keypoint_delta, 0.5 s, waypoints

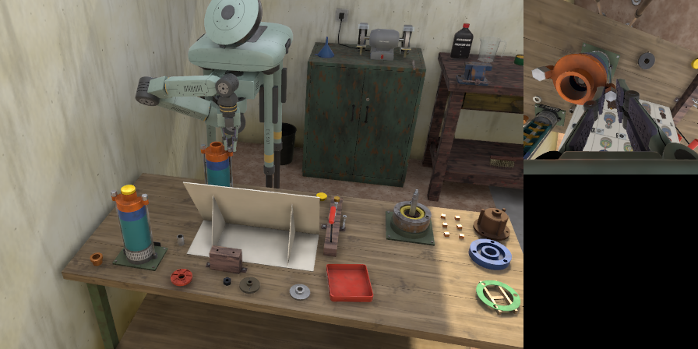R -126 853 1572, 0 100 0, 100 0 9, 18. Base. Camera 1142, 0 53 85, 100 0 0

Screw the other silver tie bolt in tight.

R502500499521500525481500475 B500500500
